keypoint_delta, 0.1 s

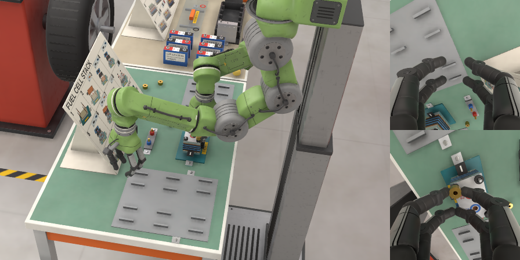R 82 1201 1304, 0 100 0, -87 0 49, 14, tips 18 -14 146, 18 16 146, -18 6 143, -18 -6 143. L -151 1188 1128, -3 100 -1, -83 -2 56, 28, tips 18 22 147, 18 -22 147, -18 -22 147, -18 22 146. Base. Camera 1296, 3 67 74, 100 -5 0

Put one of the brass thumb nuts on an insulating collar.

R500501500488500505513500494t500512495i500480491m500492496r500508496 L500500500496500502503500497t500500501i500500500m500500500r500500500 B500500500
